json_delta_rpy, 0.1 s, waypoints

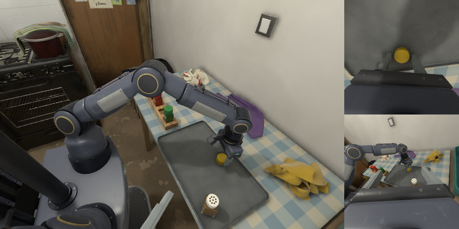R 319 -266 1166, 71 64 -28, 60 -76 -24, 110. L 587 -38 861, 0 0 -100, 12 99 0, 57. Base. Camera 264 -300 1453, 23 67 -70, 95 -32 1

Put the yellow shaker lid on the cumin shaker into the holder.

{"right": {"position": {"x": 0.1, "y": -0.1, "z": 0.0}, "rotation": {"roll": 0.0, "pitch": -0.1, "yaw": 0.0}}, "left": {"position": {"x": 0.3, "y": -0.3, "z": -19.4}, "rotation": {"roll": 0.0, "pitch": -0.1, "yaw": 0.0}, "grip": 0.15}, "base": {"forward": -0.2, "left": 0.0, "turn_left": 0.0}}
